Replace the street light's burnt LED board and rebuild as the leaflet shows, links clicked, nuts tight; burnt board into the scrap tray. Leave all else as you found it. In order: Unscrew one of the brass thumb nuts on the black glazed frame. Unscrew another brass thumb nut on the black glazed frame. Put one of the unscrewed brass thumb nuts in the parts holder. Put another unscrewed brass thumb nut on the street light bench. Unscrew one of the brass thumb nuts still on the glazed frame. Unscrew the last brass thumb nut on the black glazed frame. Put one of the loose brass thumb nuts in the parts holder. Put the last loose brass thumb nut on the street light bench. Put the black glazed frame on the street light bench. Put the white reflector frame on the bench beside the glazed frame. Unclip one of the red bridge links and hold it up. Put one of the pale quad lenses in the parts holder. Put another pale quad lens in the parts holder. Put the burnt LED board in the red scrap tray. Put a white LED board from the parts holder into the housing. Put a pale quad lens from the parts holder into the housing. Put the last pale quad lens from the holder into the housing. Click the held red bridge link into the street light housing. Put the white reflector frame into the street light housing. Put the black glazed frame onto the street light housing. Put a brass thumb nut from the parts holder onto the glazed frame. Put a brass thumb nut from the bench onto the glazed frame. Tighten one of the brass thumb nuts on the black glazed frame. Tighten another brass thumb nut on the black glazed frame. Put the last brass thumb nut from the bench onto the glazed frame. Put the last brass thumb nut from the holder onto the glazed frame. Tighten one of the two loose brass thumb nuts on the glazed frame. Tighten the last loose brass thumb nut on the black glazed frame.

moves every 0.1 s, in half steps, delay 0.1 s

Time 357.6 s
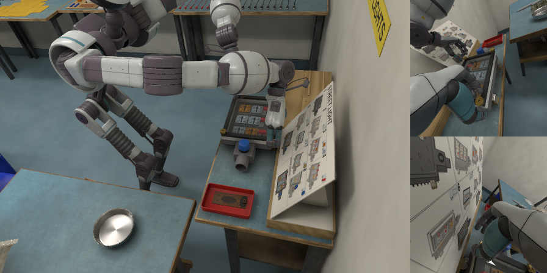C545 R545711449500600500464500407040t521528653i534588654m509589654e456618433 L510713528499600500468500595040t521472653i534412654m509412654e501623662

R481500515
R493500506
hold
hold
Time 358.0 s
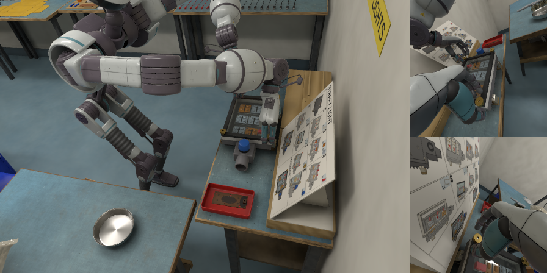C545 R540711454501600500464500407040t521528653i534588654m509589654e455617433 L510713528499600500468500595040t521472653i534412654m509412654e501623662

hold
hold
R500500500500496500500t500504500i500498500m500497500 L498502500500472500500t501496500i500503500m500503500e502522501
R500500500500494500500i500496500m500495500e498492500 L498502500500444500500t501495500i500504500m500504500
